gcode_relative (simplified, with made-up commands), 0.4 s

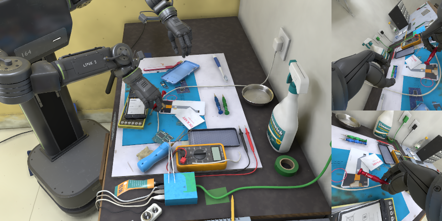R 528 129 65, 0 13 -99, 100 4 0, 7, tips 11 31 104, 21 49 106, 5 51 105, -9 35 47, -18 35 43. L 499 300 173, 26 -5 -97, -95 17 -26, 33, tips 13 -16 104, 20 -62 106, 5 -61 105, -8 -33 55, -18 -33 50. Camera 1048 -332 707, -51 51 -69, 73 68 -5

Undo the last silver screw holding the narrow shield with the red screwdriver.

T1 G91 G1 X-0.1 Y-0.7 Z9.3 A16.6 B2.4 C0.2 S0.0
T2 G91 G1 X0.0 Y0.0 Z0.0 A0.0 B0.0 C0.0 S32.4
